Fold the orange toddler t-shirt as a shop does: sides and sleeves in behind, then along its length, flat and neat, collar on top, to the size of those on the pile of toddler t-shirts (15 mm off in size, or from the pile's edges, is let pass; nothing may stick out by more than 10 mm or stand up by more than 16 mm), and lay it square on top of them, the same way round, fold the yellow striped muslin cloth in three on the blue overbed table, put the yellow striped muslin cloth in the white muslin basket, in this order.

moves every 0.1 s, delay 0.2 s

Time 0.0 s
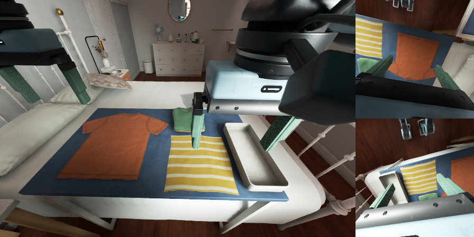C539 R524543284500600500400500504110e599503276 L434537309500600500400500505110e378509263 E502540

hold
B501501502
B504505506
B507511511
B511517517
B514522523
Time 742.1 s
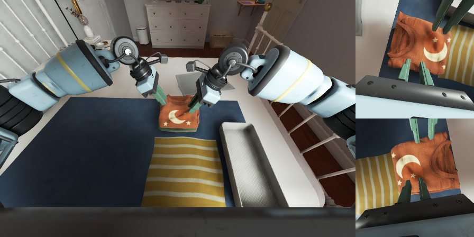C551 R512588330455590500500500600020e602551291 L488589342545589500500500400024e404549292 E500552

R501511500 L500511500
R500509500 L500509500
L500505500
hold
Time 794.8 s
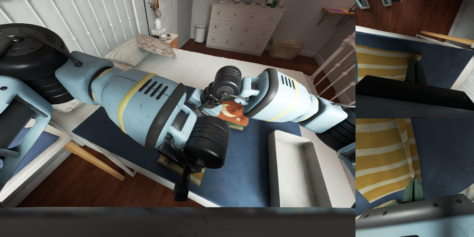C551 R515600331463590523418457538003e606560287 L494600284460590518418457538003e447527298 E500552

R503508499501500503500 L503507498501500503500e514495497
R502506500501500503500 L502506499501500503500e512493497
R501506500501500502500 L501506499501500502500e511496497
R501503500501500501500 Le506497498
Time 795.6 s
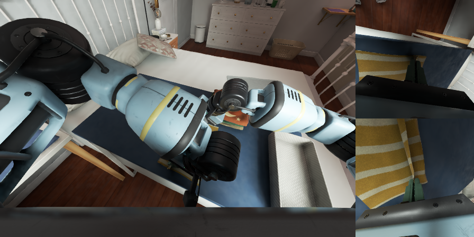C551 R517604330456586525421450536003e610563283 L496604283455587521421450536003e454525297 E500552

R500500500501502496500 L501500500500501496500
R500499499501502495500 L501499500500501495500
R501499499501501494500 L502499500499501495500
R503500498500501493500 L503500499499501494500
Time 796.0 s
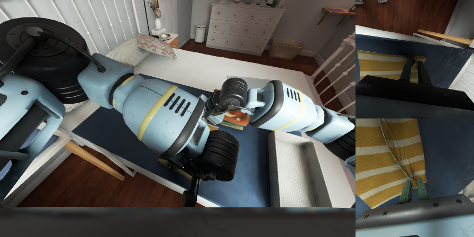C551 R517604330460588527420453537029e608563285 L496604283458588521420453537030e452525297 E500552

R503500498500502492500 L504500498499501494500
R503500498500502492500 L504500498499501493500
R505500497498501491500 L505501498498500491500
R507501496497500490500 L507501497498500490500
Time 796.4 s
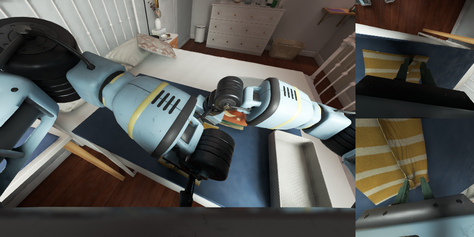C551 R518604329471591528416461538030e605560287 L497604283466592520416461539030e448525298 E500552

R508501495496500490500 L509502496497500489500
R511502495495500489500 L511502495496501489500
R512500495496500489500 L512501495497501489500
R512499494496500492500 L512499494497500491500
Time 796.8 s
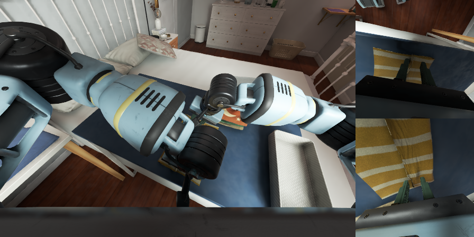C551 R521604328485596524412476541030e602557290 L501604281481597516412476540030e442527299 E500552

R513497493497500494500 L512497494496500494500
R514494493497500495500 L513494494496500496500
R514493493497500496500 L514493493497500497500
R514494493497500497500 L514494493497500497500
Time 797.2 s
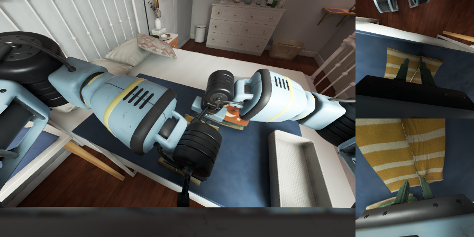C551 R527604325496598519410489541030e602554290 L506603279493599511410489542030e440529299 E500552

R514496493498500497500 L513496494497500497500
R514498493498500498500 L512498494498500498500
R513499494498500499500 L512500493498500499500
R512500494499500499500 L511501494
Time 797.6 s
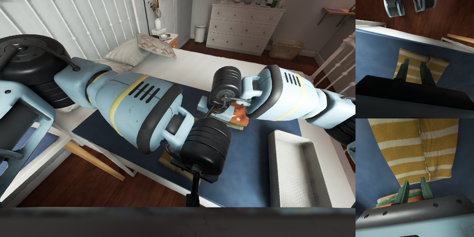C551 R533601322501599515409494542030e606553289 L512601276497600507409494542030e443530299 E500552

R511501494499500499500 L510500495499499499500
R511501495 L509500495499500499500
R510500496499500499500 L509500496499500499500
hold
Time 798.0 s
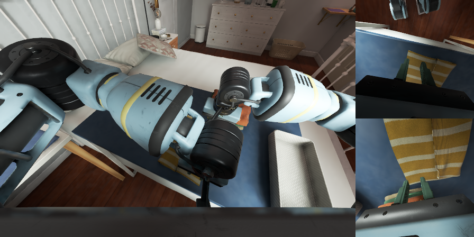C551 R538601319502599513409496542030e610553286 L517601273498600505409496541030e447531299 E500552

hold
R500500500
L500500500
hold
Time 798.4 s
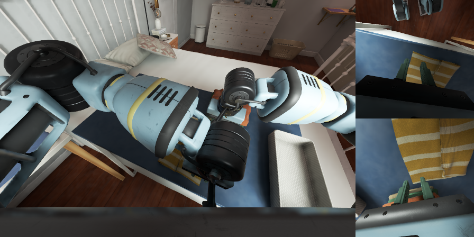C551 R540601319503599513409497542030e611552286 L518601273499600504409497541030e449532299 E500552

hold
R500502500 L500502500
R500504500499500500500 L500504500
R500506500 L500507500
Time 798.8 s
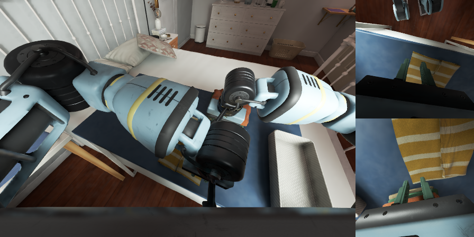C551 R540601319503599513409497542030e611553286 L518601273499600504409497541030e449532299 E500552

R500508501499500501500 L500508500
R500508501 L499508500
R500508501 L500508500
R500507500499500500500 L500507500
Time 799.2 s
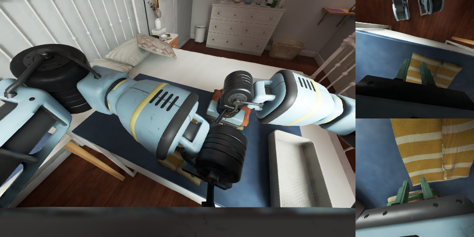C551 R540604319502599511409497542030e611554285 L518605272499600504409497541030e449534299 E500552

R500505500 L500505500
hold
L500501500
R500500500
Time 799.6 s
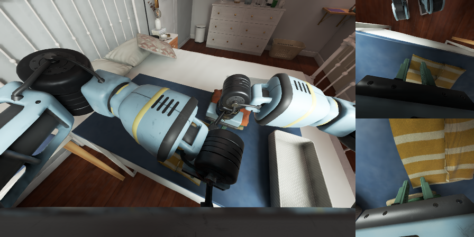C551 R540607319502599510409498542030e611555285 L518607273499600504409497541030e449535299 E500552

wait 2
R500501500 L500501500
R500502501 L500502500
R500503501 L500502500
R500503500 L500502501
R500502500 L500502501
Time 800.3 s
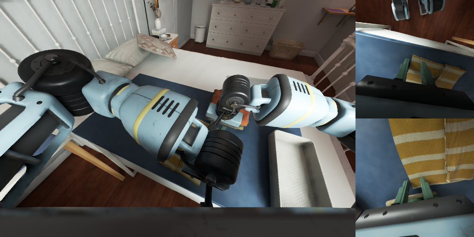C551 R540607319502599510409498542030e611556285 L518607272499600504409497541030e449535299 E500552

R500502500 L500502500
R500503500 L500502500
R500503500 L500502500
hold
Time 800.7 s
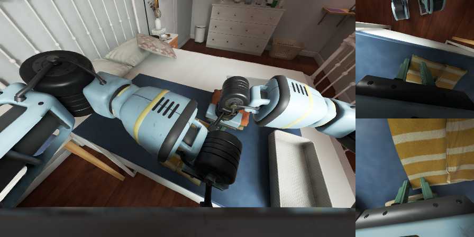C551 R540608319502599511409497542030e611556285 L518608273499600504409497541030e449536299 E500552

hold
R500503500500500500497 L500502500500500500497
R499503501 L499502501
R499503501499500500497 L498502501500500500497
R498503501 L497502501
R499503501500500500497 L498502501500500500497
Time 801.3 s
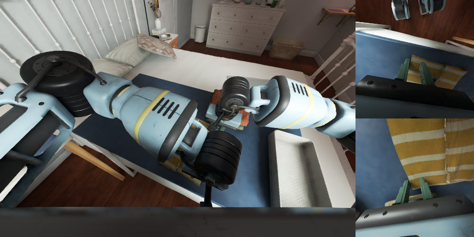C551 R540608320501599511409497542024e610556285 L518608273499600505409497541025e449536299 E500552

R498503501 L498502501
R499503501500500499497 L498502501500500500497
R498502501 L497502502
R499503501499500500497 L497502502499500500497
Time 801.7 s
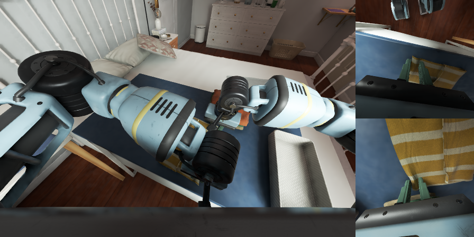C551 R539608320501599511409497542018e610556286 L517608273499600505409497541019e448536299 E500552

R498503501
R499503501500500500497 L498502501500500500497
R498503501
R498502501500500499497 L498502501500500500497
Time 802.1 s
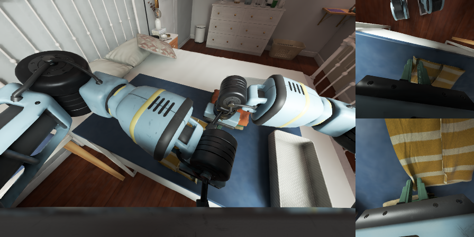C551 R538608320501599510409497542011e609556286 L517608274499600504409497541012e447536299 E500552

R498503501 L497502502
R499503501500500500497 L498502501500500500497
hold
hold
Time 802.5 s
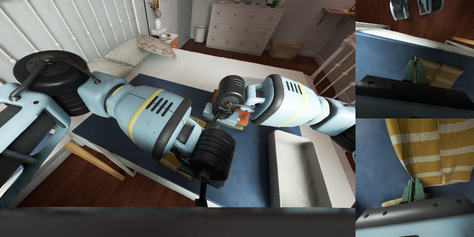C551 R538608320502599511409497541003e608556287 L516608274499600504409497542003e446536300 E500552

hold
hold
R500503500500500500507
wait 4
R500500500499500499500 L499500501499500499500
R499498501499500498500 L499498501499500498500
R498495501499500497500 L498495501499500497500
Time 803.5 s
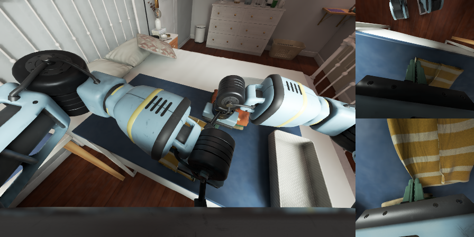C551 R538608320502599510409498541003e608556287 L516608274499600504409498542003e446536300 E500552

R498492501498500497500 L498493500499500497500
R497491501498500497500 L497492501498500497500
R496491502498500496500 L496491502498500496500
R495491503498500495500 L495490503498500496500
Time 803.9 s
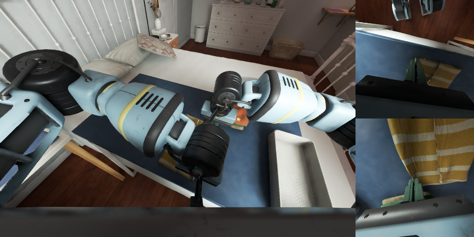C551 R537605321506599508409503541003e605554289 L515605274504600502409503542003e441535300 E500552

R493490503498500495500 L494489503498500496500
R492489503498500495500 L492489504498500495500
R491489504498500495500e484484509 L491489504498500495500
R489490505498500495500e481479510 L490490505497500495500
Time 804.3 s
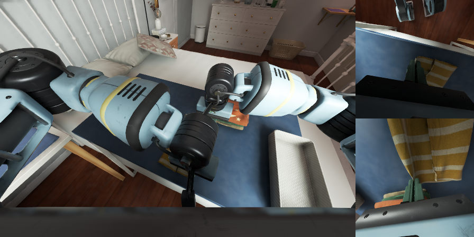C551 R534601322514599505409510541003e598551293 L512601276511599499410510542003e433535300 E500552

R488490506497500495500e478478510 L489491506497500494500
R486492506497500495500e476478509 L487492506497500494500
R485493507498500494500e474478508 L486493507497500495500
R485495507498500494500e473482507 L486495507497500495500
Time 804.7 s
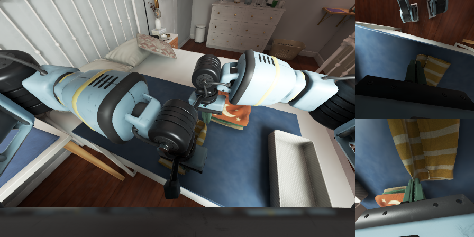C551 R529597325521598501411519541003e589542297 L507597278519598495411519541003e422535298 E500552

R486496507497500494500e471482506 L486497507498500494500
R486498507497500495500e470483505 L486498507498500494500
R486500506497500495500e471491504 L486500507497500494500
R487502506497500494500e470495503 L487503506497500494500
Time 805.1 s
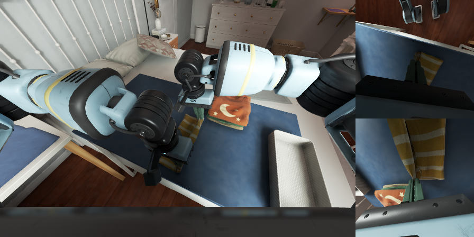C551 R523595328530595497413529540003e577534300 L501595281527596492413528540003e409538295 E500552

R488503506498500494500e472493501 L488504506497500495500
R489505505498500495500e473497501 L490505506497500495500
R490507505498499495500 L491506505498500495500
R492508504498500495500 L492507504498500495500
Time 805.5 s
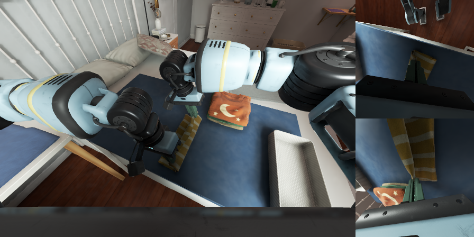C551 R517597331538592494416538539003e564532300 L496597284535593487416537538003e399542290 E500552

R493507503498500496500e480501499 L493507504498500495500
R494508502498500496500e482501498 L494508503498500496500
R495507502498500496500e482502498 L496508502498500496500
R497507501498500496500 L497507501498500496500
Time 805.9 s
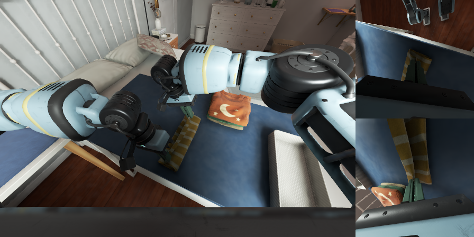C551 R514600332544589491419544537003e555534300 L493600286542590485418544537003e393547286 E500552

R498506501499500497500 L498506501499500497500
R498506501499500498500 L498506501499500498500
R499505501499500498500 L499505501499500498500
R500503500
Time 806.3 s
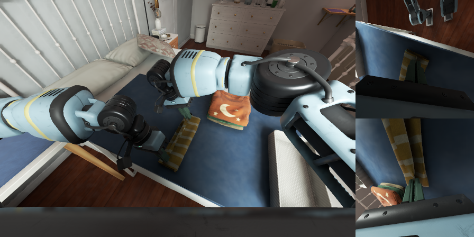C551 R513603333549587489421549537003e550536299 L492603286546587483421549536003e390550284 E500552

R500501500 L500501500
hold
hold
hold
hold
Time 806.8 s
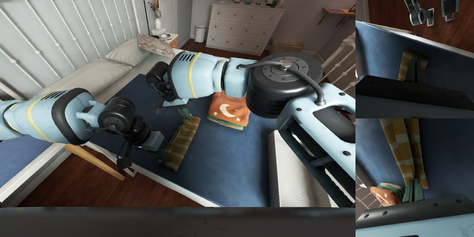C551 R513604333550586489421550536003e549537299 L492603286547587482421550536003e390551284 E500552

R499499500500500500523 L499499500500500500523
hold
R498499501500500501500 L498499501501500501500
R498499501501499502500 L498499501501500502500
R497499502 L497499501
R496499502501500502500 L496500502500500502500
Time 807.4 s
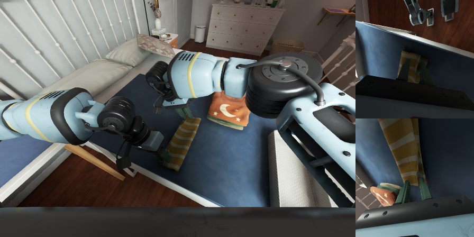C551 R512603333549587489421549536026e549536299 L491603286546587483421549536026e390550284 E500552

R495500502501500504500 L495500503502499504500
R495501503502500506500 L495500503503499506500
R493501504503501508500 L493501503504500508500
R491501504504501510500 L491502504504500510500
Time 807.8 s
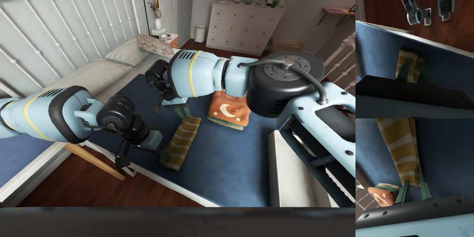C551 R511603334545589491418545537026e550536299 L489603287542590485418544537026e390548284 E500552

R490502505504500511500 L490502504504500510500
R489502505504500511500 L490501505505500510500e509487506
R488502506504500510500 L488501506505500510500e508487505
R487501506504500510500 L487501506504500510500e506489504
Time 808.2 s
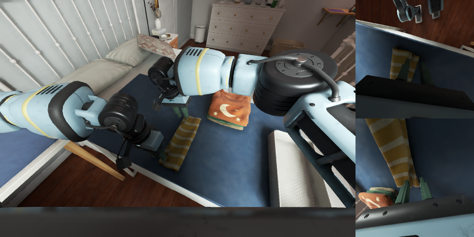C551 R506604336531595495413530539026e555536300 L485604289529595491413530539026e393544287 E500552

R487501506503501509500 L487501506504500509500
R489501505503501509500 L488501505504500508500
R491499505503500507500 L491499504503500506500
R492496504502500505500 L493496504502500505500
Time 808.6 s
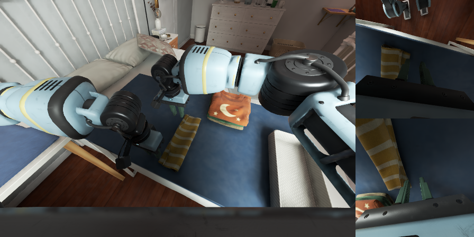C551 R501604338517599500410516541026e558536300 L480604291515599497410515541026e395539288 E500552

R493492503501500503500 L494492503501500504500
R495488502501500503500 L494488502501500503500
R496485502 L495485502501500502500
R497484502501500502500 L497484501501500502500
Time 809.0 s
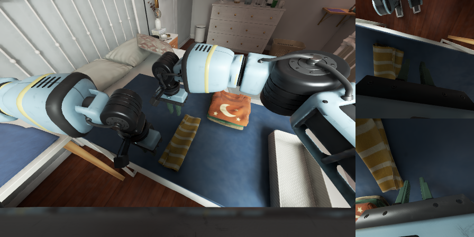C551 R498602340510599503409508541026e559535300 L477602293508600500409507541026e395536288 E500552

R497484501501500502500 L498484501501500502500
R498486501501500502500 L498486501
R499491500 L499491500500500501500
hold
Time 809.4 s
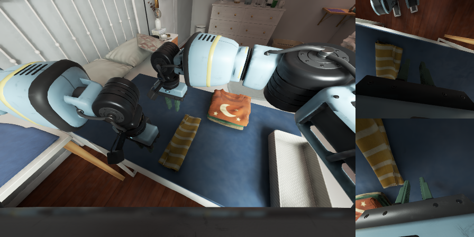C551 R496595340507600504409504541026e559532300 L475595294505600502409504541026e395532287 E500552

hold
hold
R502500499500504500497 L502500499500496500497
R504500498500508501500 L504500498500492500500
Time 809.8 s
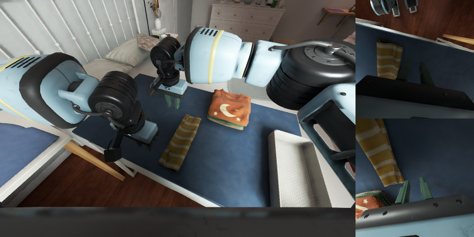C551 R496593340506600505409504541026e560531300 L475593294505600502409503541026e395532287 E500552

R506500498500511501497 L506500498500490500497
R506500498499512501500 L506499498499489501497e508495504
R506500498499512501497e506496500 L506499497499488501500e508494503
R506499498500513501500 L506500497500487500497
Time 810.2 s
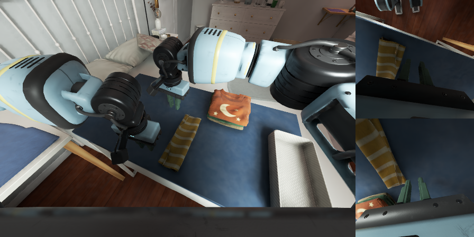C551 R498593339505600503416503554020e562531300 L477593293504600502404503528020e398531289 E500552

R507499498500514501497 L506500497500486500500
R507500497500514501500 L507500497499486501497
R507500497500515501500 L507499497499485501500
R507500497500516502500 L507499497500484501500
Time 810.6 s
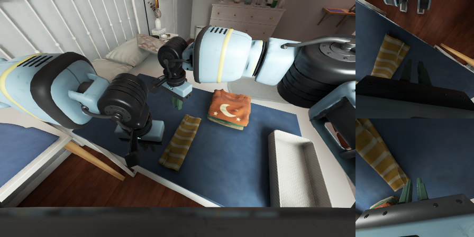C551 R501593338504600502429502570014e566530300 L480593291503600501400502507014e401530291 E500552

R507500497499516502500 L507500496500484500500
R508499497499517501500 L508500496500484500500
R508500498500517501500 L508500496499483501500
R508500498500517502500 L508500497499482501500
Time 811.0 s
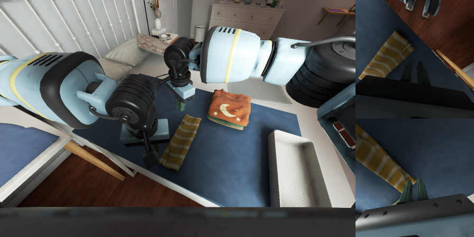C551 R504593337502600500449501586014e570529300 L483593290501600501401502483014e405530292 E500552

R508500497500518502500 L508500497500482500500e510494502
R508500497500518501500 L508500496500482500500e509496503
R509501496499518500500 L508501496499482500500e510499504
R509502496499518500500 L508502496499482500500e510500504
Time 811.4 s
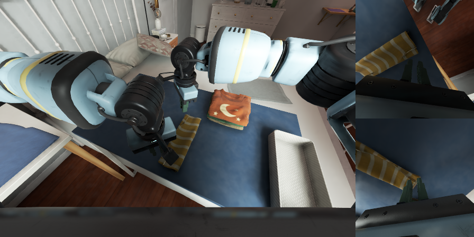C551 R508593336500600500473500596014e575529299 L486593288500600501410501457014e410528294 E500552

R509504496500518500500 L509504496500483500500e511499503
R509505497500518500500 L510505495501483500500
R509506497500517500500 L509506496500482500500
R509506497500517500500 L508506496500483500500
